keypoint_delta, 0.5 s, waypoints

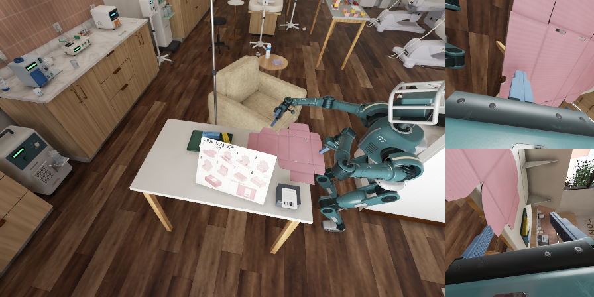R 371 1002 1112, -59 22 -77, -4 -97 -25, 110. L 655 1046 852, -41 91 8, -89 -41 19, 0. Base. Camera 1929, 0 76 64, 100 0 0

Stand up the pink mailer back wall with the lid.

R497504499500500500501500499 L502503501501499499501499499 B500500500
